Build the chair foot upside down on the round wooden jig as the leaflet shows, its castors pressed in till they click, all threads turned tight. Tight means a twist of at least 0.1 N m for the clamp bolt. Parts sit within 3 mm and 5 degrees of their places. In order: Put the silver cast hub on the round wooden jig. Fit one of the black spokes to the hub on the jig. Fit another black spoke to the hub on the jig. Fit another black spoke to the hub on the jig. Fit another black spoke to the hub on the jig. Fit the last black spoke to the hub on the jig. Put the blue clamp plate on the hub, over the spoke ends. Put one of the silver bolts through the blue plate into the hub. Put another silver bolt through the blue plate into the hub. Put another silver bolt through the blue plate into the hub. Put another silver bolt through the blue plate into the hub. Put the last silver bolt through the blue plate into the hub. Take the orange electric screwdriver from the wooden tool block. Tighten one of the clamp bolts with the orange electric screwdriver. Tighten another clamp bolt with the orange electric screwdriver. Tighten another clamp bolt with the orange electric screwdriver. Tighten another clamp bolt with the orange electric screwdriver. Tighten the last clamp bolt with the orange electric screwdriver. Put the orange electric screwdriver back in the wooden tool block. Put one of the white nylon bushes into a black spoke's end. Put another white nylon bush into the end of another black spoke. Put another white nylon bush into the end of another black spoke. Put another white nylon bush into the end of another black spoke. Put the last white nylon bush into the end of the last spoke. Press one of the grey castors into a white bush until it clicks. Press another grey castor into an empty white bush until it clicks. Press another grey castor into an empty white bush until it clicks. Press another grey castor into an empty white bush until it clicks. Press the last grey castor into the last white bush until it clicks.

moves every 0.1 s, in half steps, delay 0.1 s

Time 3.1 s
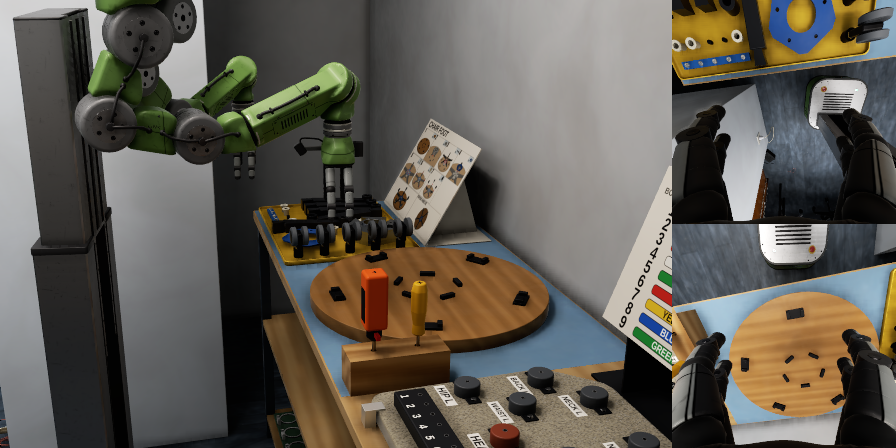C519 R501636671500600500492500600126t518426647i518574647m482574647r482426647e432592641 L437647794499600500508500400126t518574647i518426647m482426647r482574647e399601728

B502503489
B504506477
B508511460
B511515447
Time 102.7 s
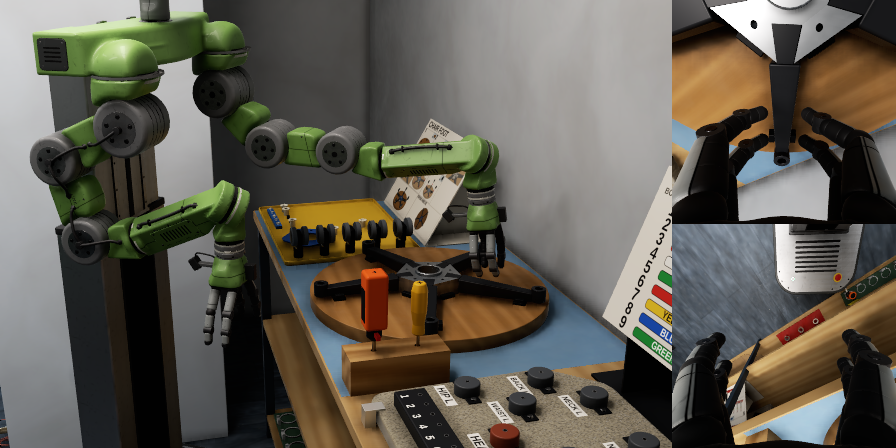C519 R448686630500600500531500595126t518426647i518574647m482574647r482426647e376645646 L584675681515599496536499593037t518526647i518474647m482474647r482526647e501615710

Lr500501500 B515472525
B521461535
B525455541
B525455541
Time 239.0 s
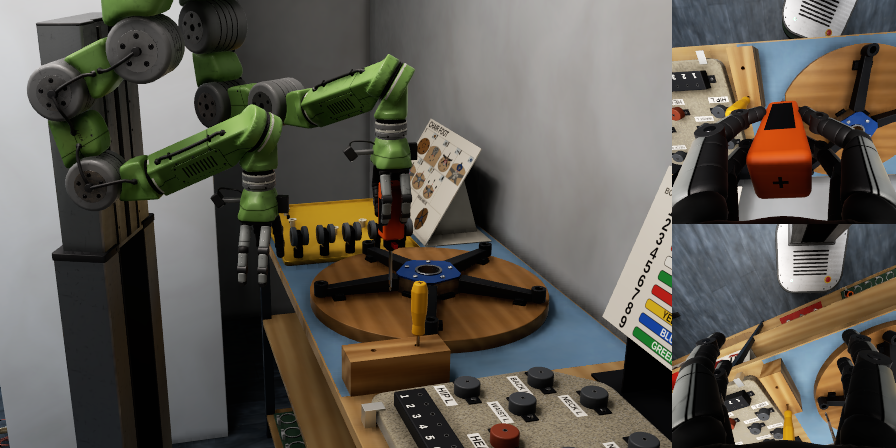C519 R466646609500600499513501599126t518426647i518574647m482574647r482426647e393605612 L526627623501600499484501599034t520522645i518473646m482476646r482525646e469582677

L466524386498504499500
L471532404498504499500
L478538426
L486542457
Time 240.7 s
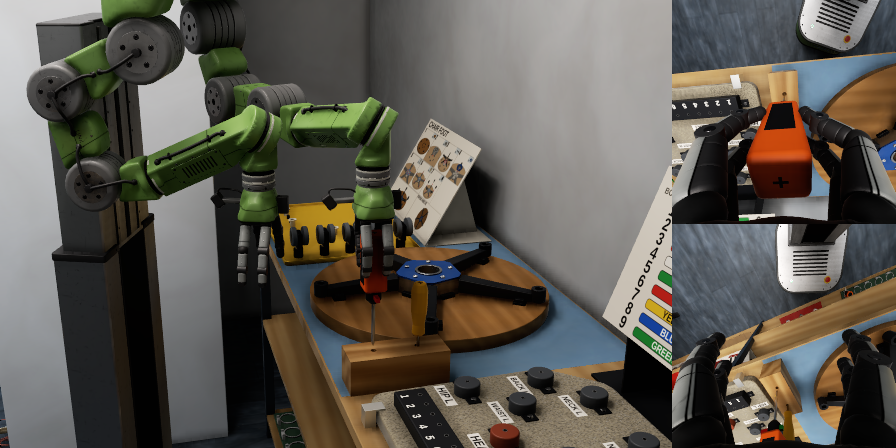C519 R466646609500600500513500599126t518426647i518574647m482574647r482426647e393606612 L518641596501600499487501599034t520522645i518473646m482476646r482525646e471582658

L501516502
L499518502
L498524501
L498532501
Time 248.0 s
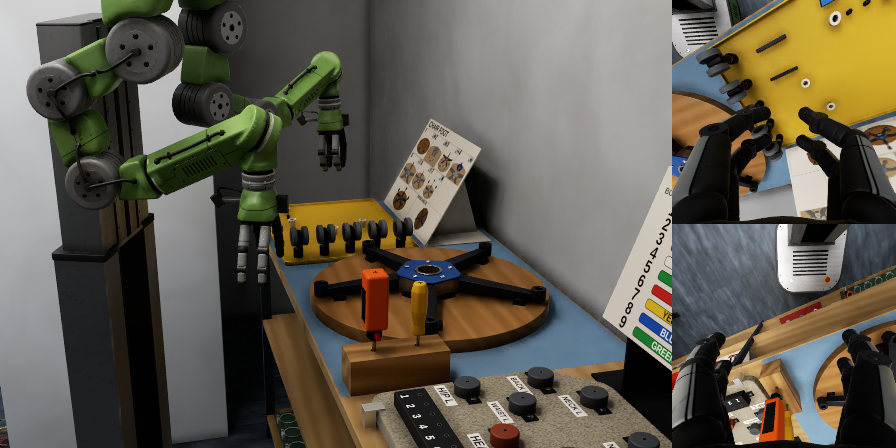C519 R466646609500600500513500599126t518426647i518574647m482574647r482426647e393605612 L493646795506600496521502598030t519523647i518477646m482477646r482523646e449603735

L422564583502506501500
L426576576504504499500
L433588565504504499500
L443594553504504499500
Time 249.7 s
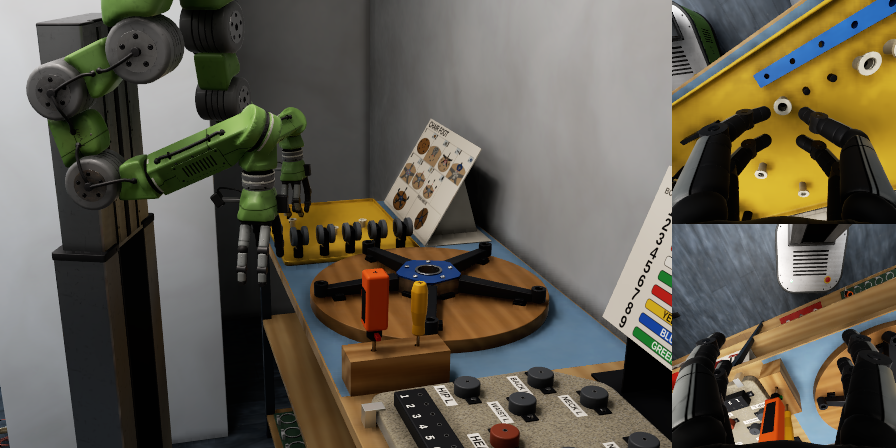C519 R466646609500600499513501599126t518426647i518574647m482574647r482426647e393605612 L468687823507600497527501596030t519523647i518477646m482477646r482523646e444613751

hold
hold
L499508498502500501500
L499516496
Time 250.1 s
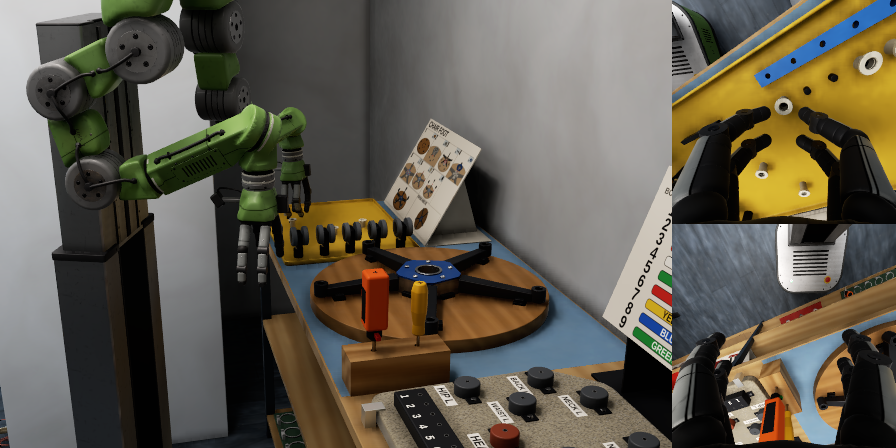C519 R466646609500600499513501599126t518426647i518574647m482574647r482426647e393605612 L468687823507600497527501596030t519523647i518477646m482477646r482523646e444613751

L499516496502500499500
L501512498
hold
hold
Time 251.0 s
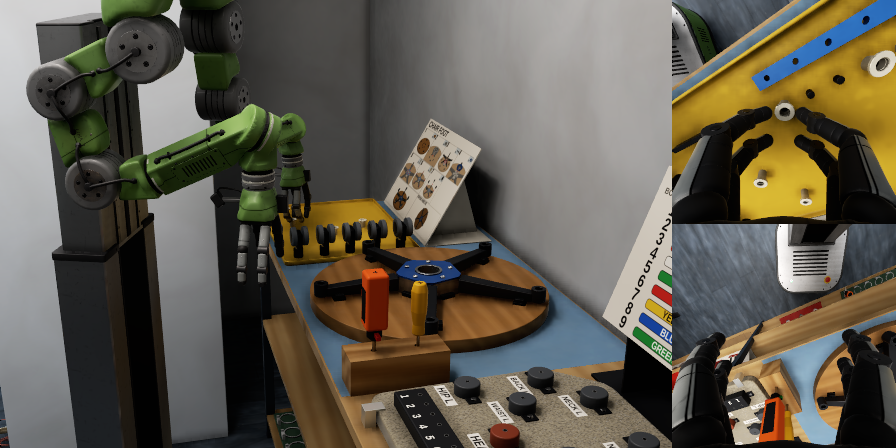C519 R466646609500600499513501599126t518426647i518574647m482574647r482426647e393605612 L468691823507600499527499596023t519519646i518480646m482481646r482520647e444614750

Lt500496500i500504500m500505500r500495500
Lt500495500i500504500m500505500r500495500
Lt500495500i500505500m500505500r500495500
Lt500501500i500499500m500505500r500495500
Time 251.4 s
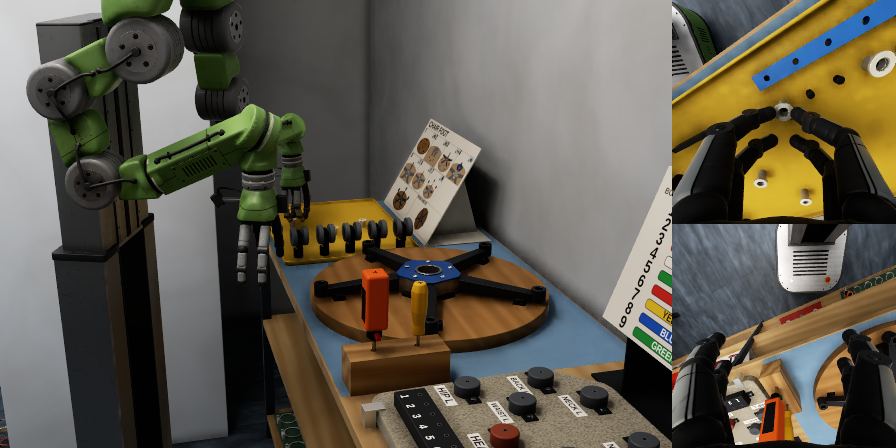C519 R466646609500600499513501599126t518426647i518574647m482574647r482426647e393605612 L468691823507600499527499596014t519514647i518484647m482486647r482514647e444614750

Li500499500m500505500r500495500
Lm500505500r500495500
Lm500505500r500495500
Lt500497499i500504499m500503499r500497499
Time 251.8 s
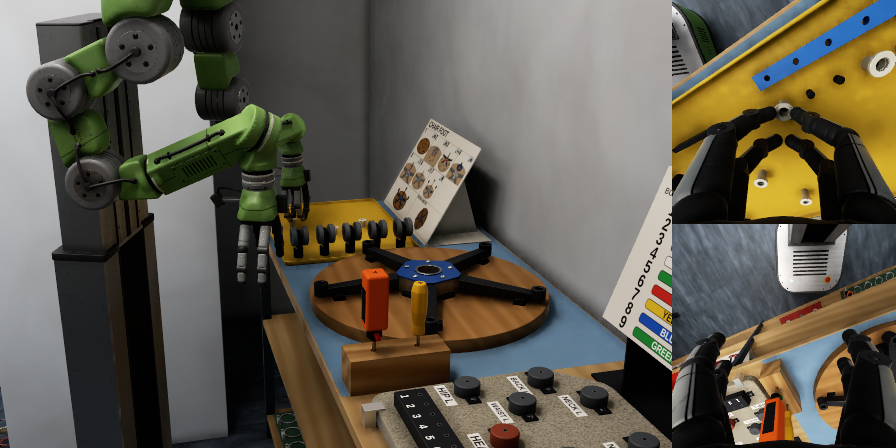C519 R466646609500600499513501599126t518426647i518574647m482574647r482426647e393605612 L468691823507600499527499596015t519514647i518484647m482493647r482508647e444614750

Lt500494498i500509497m500507496r500493496
Lt500494498
Lt500495499i500508498m500507497r500493497
Lt500496499i500507498m500508497r500492497
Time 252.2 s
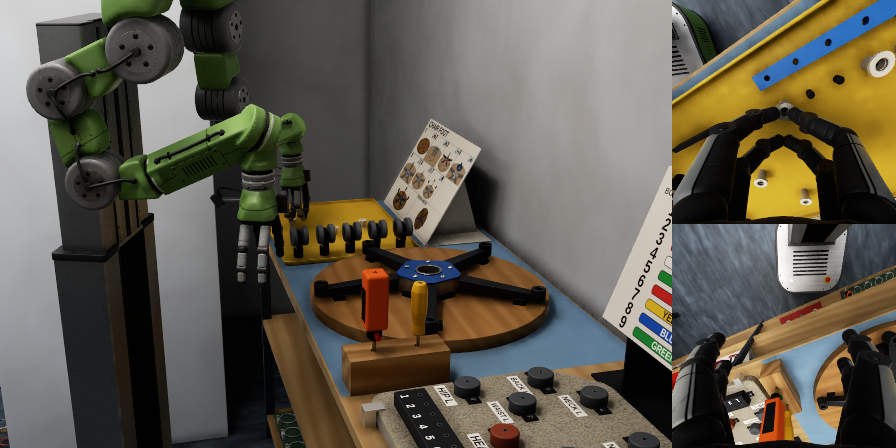C519 R466646609500600499513501599126t518426647i518574647m482574647r482426647e393605612 L468691823507600499527499596008t519511645i518487645m482494646r482506646e444614750

Lt500495498i500508497m500509496r500491496
Lt500494497i500510496m500510495r500489495
Lt500493497i500511495m500512494r500488494
Lt500492497i500513495m500513494r500487494
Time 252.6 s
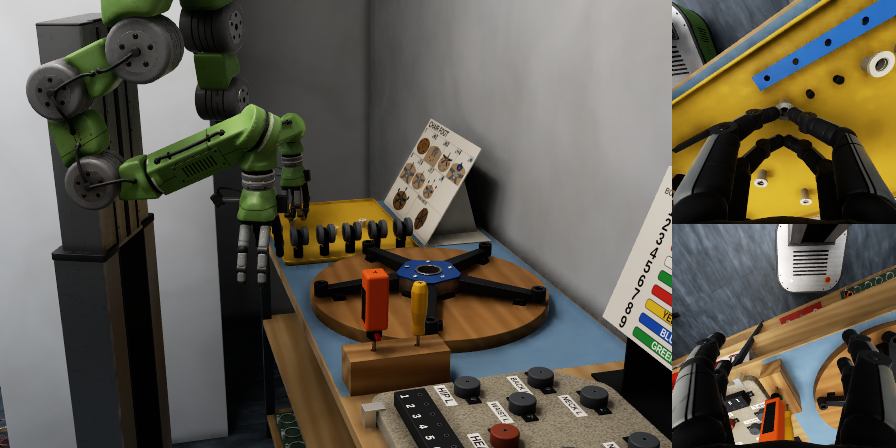C519 R466646609500600499513501599126t518426647i518574647m482574647r482426647e393605612 L468690823507600499527499596007t518511646i518487646m482494646r482506646e444614750

Lt500491496i500514494m500514493r500486493
L501498498i500515493m500515492r500485492
L501494498t500490495i500516492m500516491r500484491
L500486500t500489495i500517492m500517491r500483491
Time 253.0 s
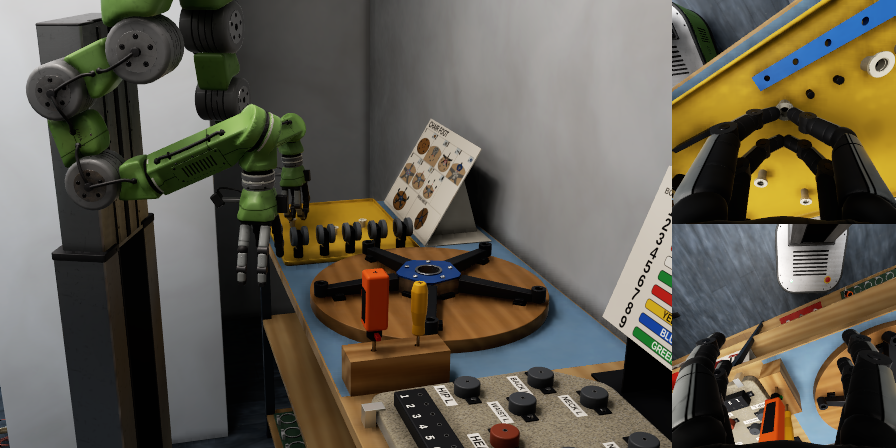C519 R466646609500600499513501599126t518426647i518574647m482574647r482426647e393605612 L468690823507600499527499596007t518510646i518488646m482495645r482506645e444614750

L498480499
L499468498
L503456495
L517446484
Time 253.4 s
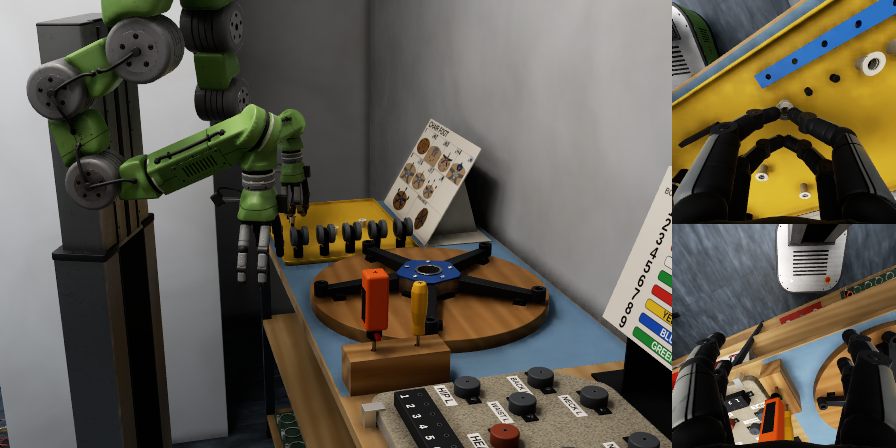C519 R466646609500600499513501599126t518426647i518574647m482574647r482426647e393605612 L468686823507600499527499596007t518511646i518488646m482495645r482506645e443614750

L530442471
Re500498500 L552444452e512504470
L569450435498498501500
L579458417
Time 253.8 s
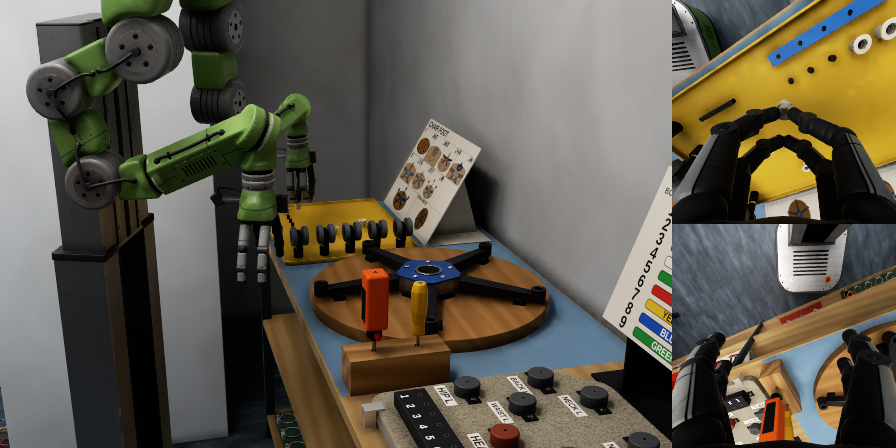C519 R466646609500600499513501599126t518426647i518574647m482574647r482426647e393605612 L474675817507600500527499596007t518511646i518488646m482495645r482506645e445614744

L584464408498498499500
L586472400
L585478398498498499500
L580484393
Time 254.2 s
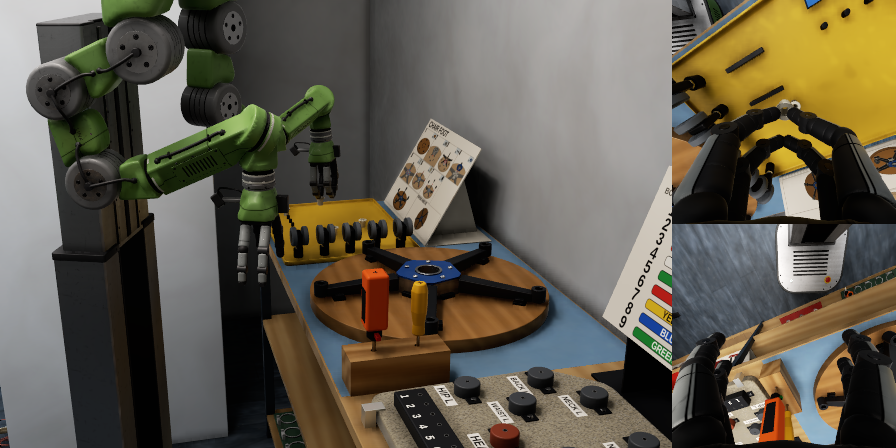C519 R466646609500600499513501599126t518426647i518574647m482574647r482426647e393605612 L492667798506600500525499597007t518511646i518488646m482495645r482505645e447614733

L576488390496498499500
L572492389
L569498386498498499500
L561506386498498499500
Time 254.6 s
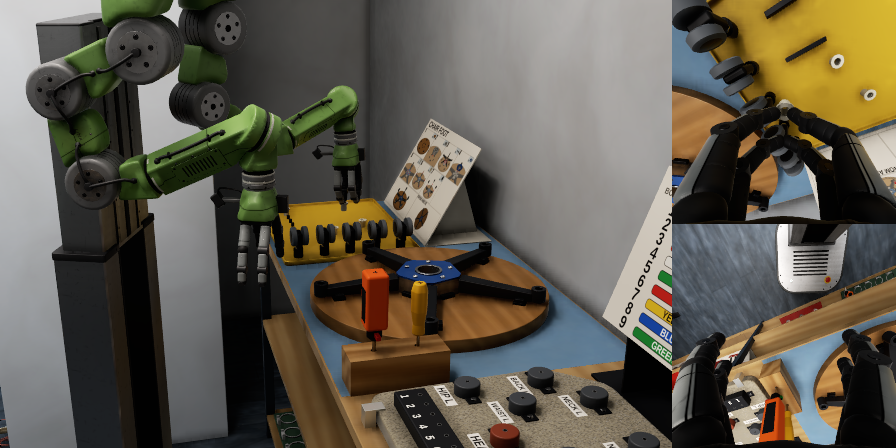C519 R466646609500600499513501599126t518426647i518574647m482574647r482426647e393605612 L508664775506600499524499597007t518511646i518488646m482495645r482505645e448614724

L555512390
L544522404496498499500
L534528424
L521536452
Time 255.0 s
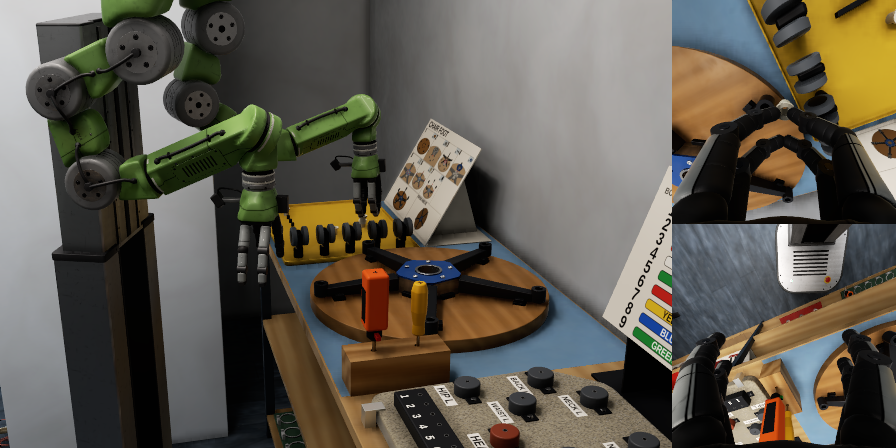C519 R466646609500600499513501599126t518426647i518574647m482574647r482426647e393605612 L519666752506600499522499597007t518511646i518488646m482495645r482506645e448614717

L509538475
L503524490
hold
hold
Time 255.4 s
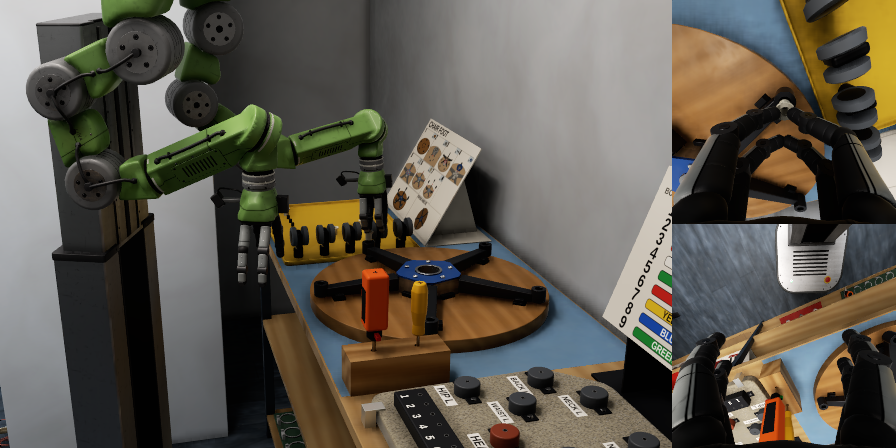C519 R466646609500600500513501599126t518426647i518574647m482574647r482426647e393605612 L522673745506600498522500598007t518511646i518488646m482495645r482506645e448616716

hold
hold
L497500497502500499500
L497502497505500497500
L496504499504500499500
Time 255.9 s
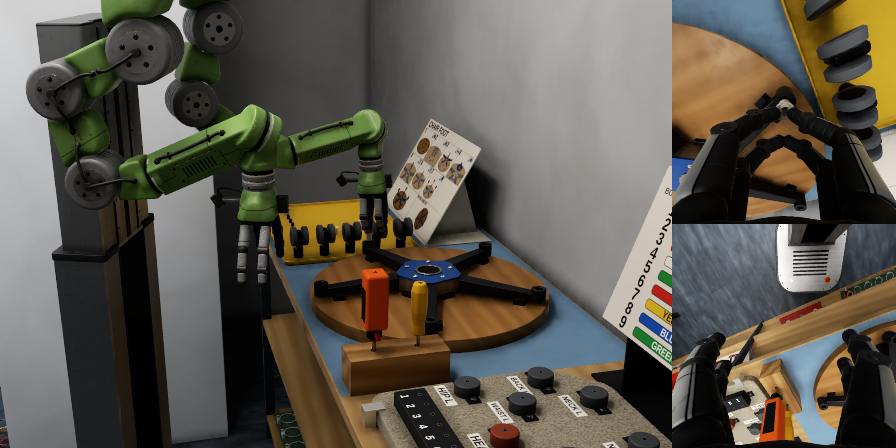C519 R466646609500600500513500599126t518426647i518574647m482574647r482426647e393605612 L522674745507600499522500597007t518511646i518488646m482495645r482506645e447616715

L498504499
hold
hold
hold
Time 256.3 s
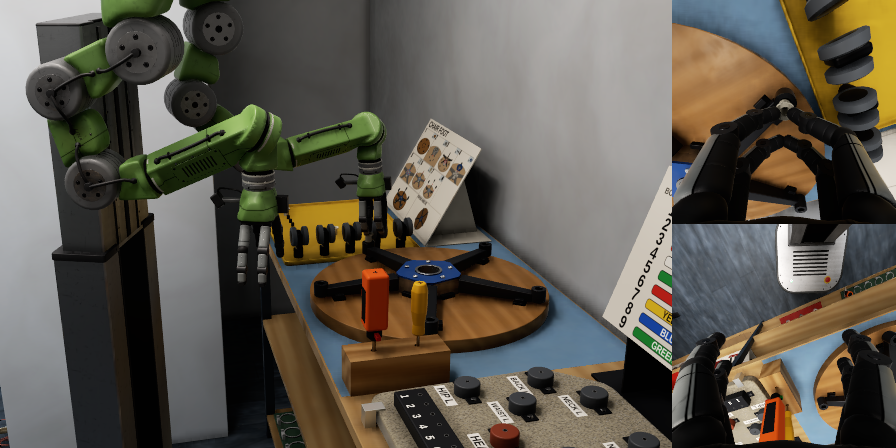C519 R466646609500600500513500599126t518426647i518574647m482574647r482426647e393605612 L522675745507600501522498597007t518511646i518488646m482495645r482505645e446617715

L499500502
hold
L498502501
L498504499
L498504499
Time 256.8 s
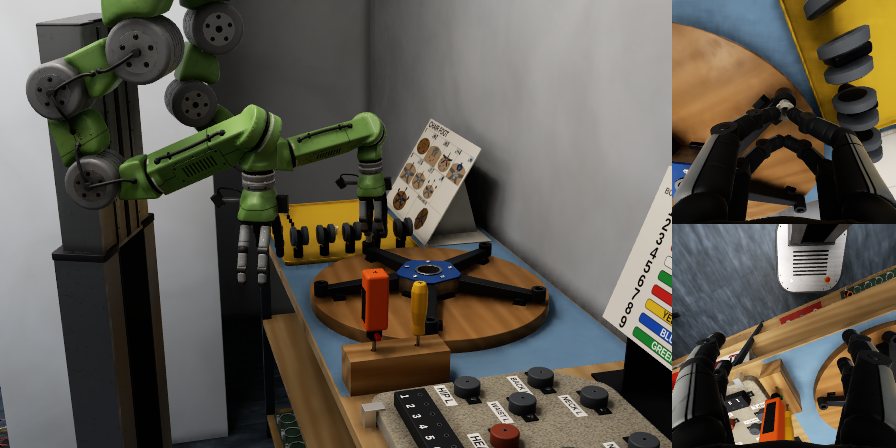C519 R466646609500600500513500599126t518426647i518574647m482574647r482426647e393605612 L522675745507600501522498597007t518511646i518488646m482495645r482506645e447617715

hold
hold
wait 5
L498502499
L498506499
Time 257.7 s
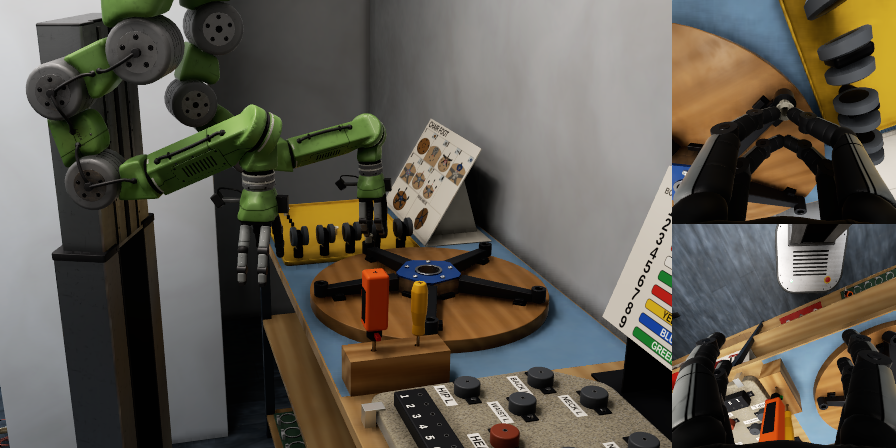C519 R466646609500600500513500599126t518426647i518574647m482574647r482426647e393605612 L522676745507600501522498597007t518511646i518488646m482495645r482505645e446617715

L498508499
L498508499
L498508499
L498508499
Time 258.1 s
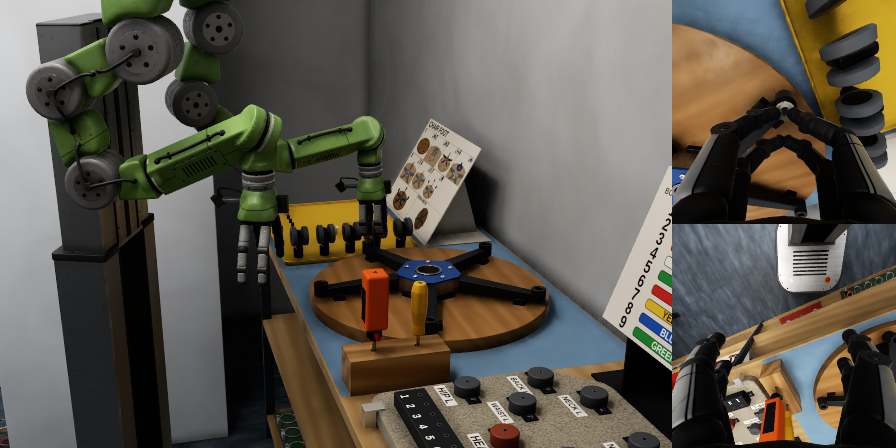C519 R466646609500600500513500599126t518426647i518574647m482574647r482426647e393605612 L522677745507600501522498597007t518511646i518488646m482495645r482506645e446617715

L498508499
L498508499
hold
hold
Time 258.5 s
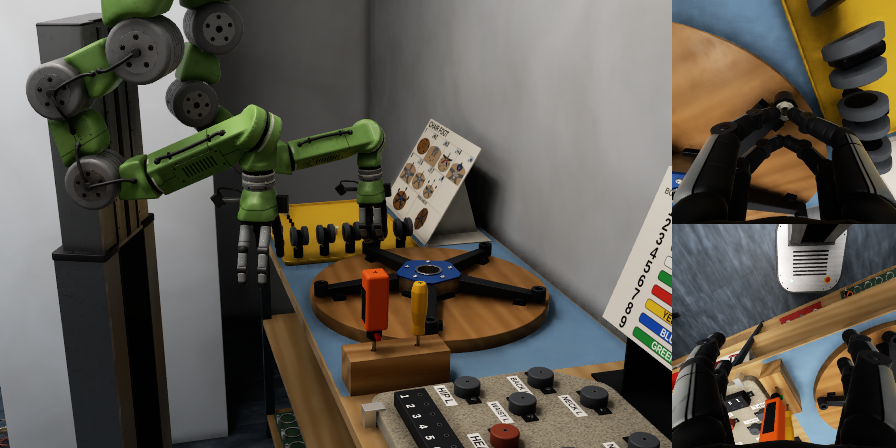C519 R466646609500600500513500599126t518426647i518574647m482574647r482426647e393605612 L522679745507600501522498597007t518511646i518488646m482495645r482505645e446618715

L498500499
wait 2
L498498499t500491496i500514494m500514493r500486493
Lt500499498i500505497m500502497r500498497
Lt500509500i500493500m500487500r500512500
L498494499t500512501i500489501m500483501r500517501
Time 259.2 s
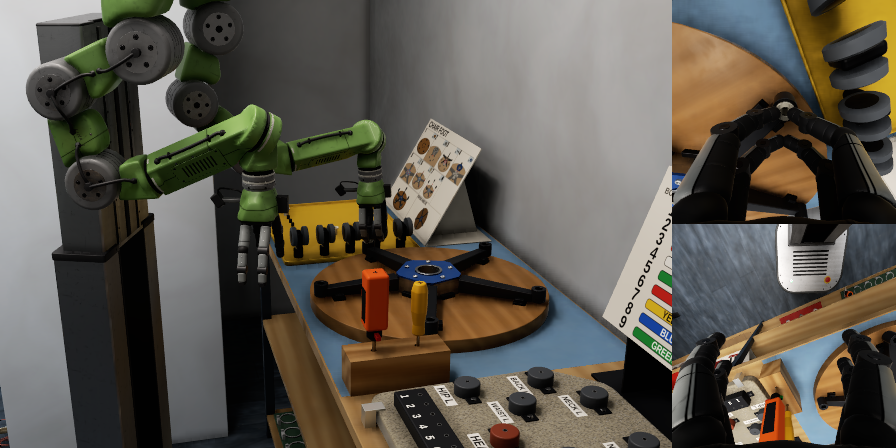C519 R466646609500600500513500599126t518426647i518574647m482574647r482426647e393605612 L522679745507600501522498597007t518511646i518488645m482494645r482506645e446618715

L498478499t500511501i500488502r500515502
L500458500i500493501
L500434500
L498414499
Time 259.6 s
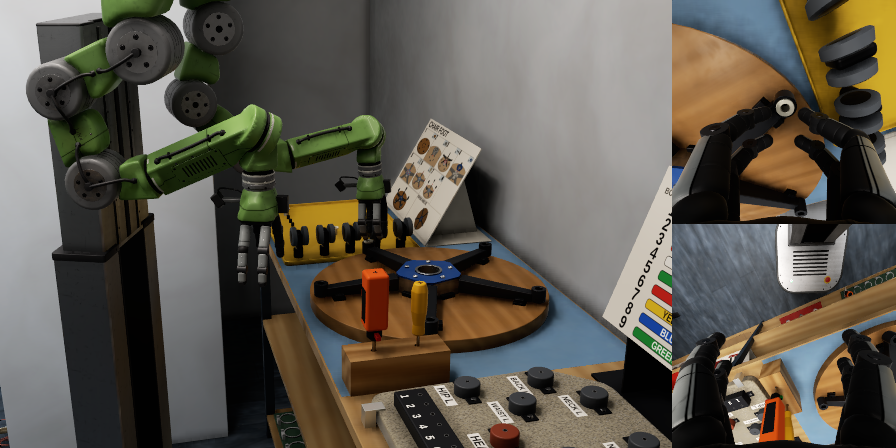C519 R466646609500600499513501599126t518426647i518574647m482574647r482426647e393605612 L522675745507600501522498597030t518523646i518478646m482479646r482522646e446617715

L498396499e513474505
L500384500e518468509
L500388500
L500402500
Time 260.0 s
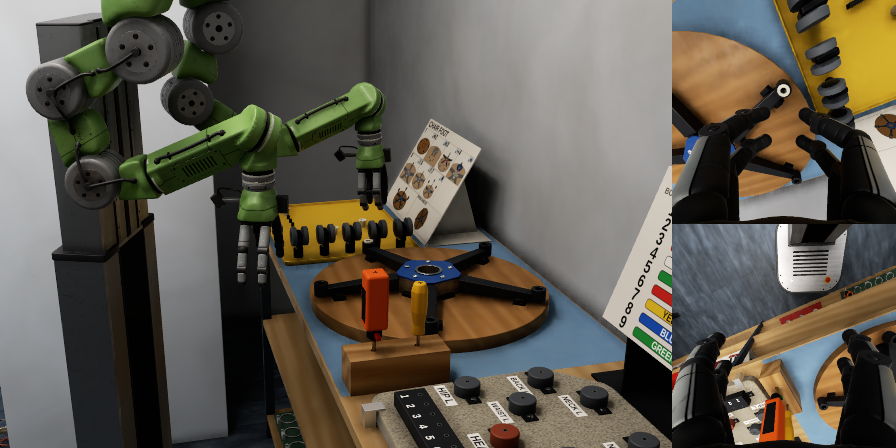C519 R466645609500600499513501599126t518426647i518574647m482574647r482426647e393605612 L522650745508600501522497597031t518524646i518477646m482478646r482523646e449608716

L500422500
L498440499
Re500502500 L498466499e502466501
hold
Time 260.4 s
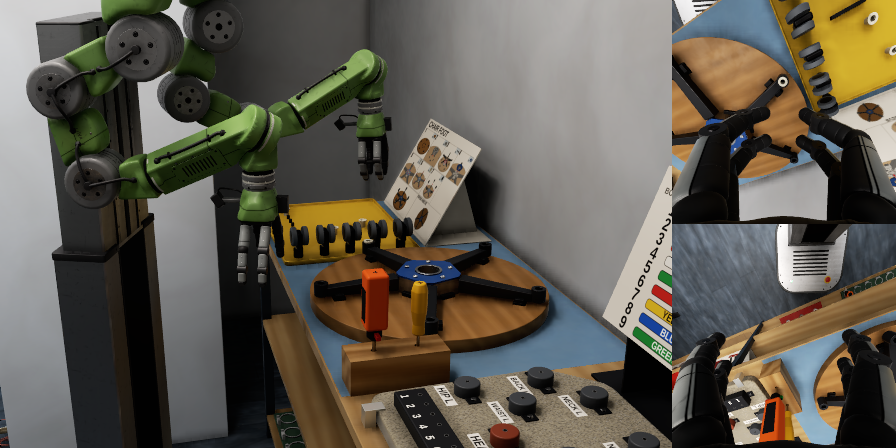C519 R466646609500600499513501599126t518426647i518574647m482574647r482426647e392605612 L522636745508600501522497597031t518524646i518477646m482478646r482523646e451602717

hold
hold
Re502500499 Le501502502
R498506499e502506499 L498504499e501508502
